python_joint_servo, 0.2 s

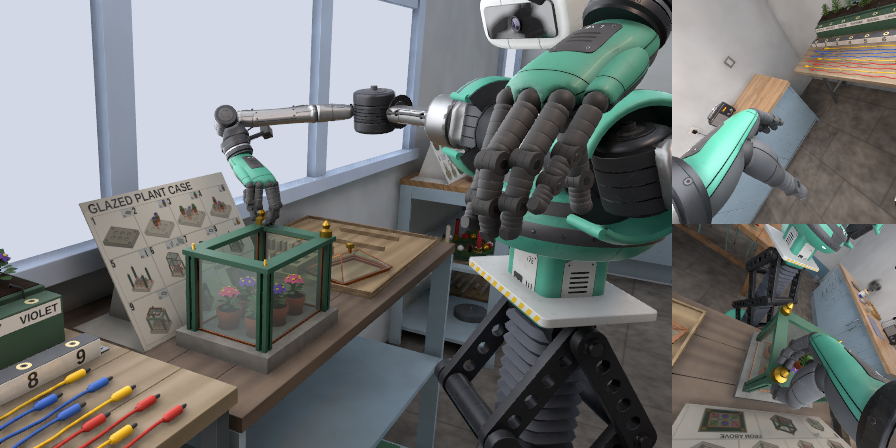R joints 95 61 -101 66 126 -104 -120, 435 -397 208, 0 0 -100, -59 81 0, 32, tips 15 23 124, 24 70 125, 6 71 125, -10 40 66, -22 39 60. L joints 68 122 -35 120 99 -81 32, 300 485 450, 0 1 -100, -91 -42 0, 96, tips 15 12 123, 21 -106 124, 4 -106 125, -13 -107 122, -28 -104 102. Torso joints 368. Base. Camera 528 887 550, -19 -95 -26, -98 18 5
right.servo_j([1.655, 1.073, -1.756, 1.144, 2.199, -1.813, -2.101])
right.gripper.move(0.032)
right.move_thumb(0.015, 0.023, 0.124)
right.move_index(0.024, 0.070, 0.125)
right.move_middle(0.006, 0.071, 0.125)
right.move_ring(-0.010, 0.040, 0.066)
right.move_little(-0.022, 0.039, 0.060)
left.servo_j([1.182, 2.123, -0.617, 2.089, 1.726, -1.412, 0.559])
left.gripper.move(0.096)
left.move_thumb(0.015, 0.012, 0.123)
left.move_index(0.021, -0.106, 0.124)
left.move_middle(0.004, -0.106, 0.125)
left.move_ring(-0.013, -0.107, 0.122)
left.move_little(-0.028, -0.104, 0.102)
torso.move(0.368)
base.move(0.000, 0.000, 0.000)

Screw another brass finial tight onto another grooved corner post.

right.gripper.move(0.028)
right.move_thumb(0.015, 0.026, 0.124)
right.move_index(0.024, 0.067, 0.125)
right.move_middle(0.006, 0.068, 0.125)
right.move_little(-0.021, 0.039, 0.060)
